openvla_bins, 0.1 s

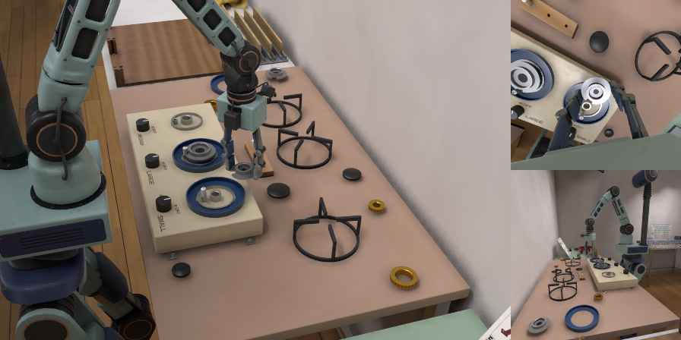R -27 -10 1428, 1 81 59, 86 29 -41, 62. Base. Camera 966, 0 -81 -59

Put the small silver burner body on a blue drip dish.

115 131 123 128 125 127 96 128 128 128
